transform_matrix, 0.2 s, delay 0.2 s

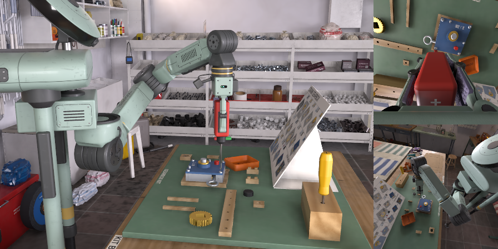R 594 -15 213, 0 -1 -100, 13 99 0, 42. Base. Camera 269 -1188 502, 18 96 -23, 98 -18 -1
matrix: -0.992 0.129 0.002 0.594 0.129 0.992 -0.005 -0.015 -0.003 -0.005 -1.000 0.213; gripper: 0.042
base: 0.000 0.000 0.000

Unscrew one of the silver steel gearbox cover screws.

matrix: -0.992 0.128 0.004 0.594 0.128 0.992 -0.002 -0.014 -0.004 -0.001 -1.000 0.209; gripper: 0.032
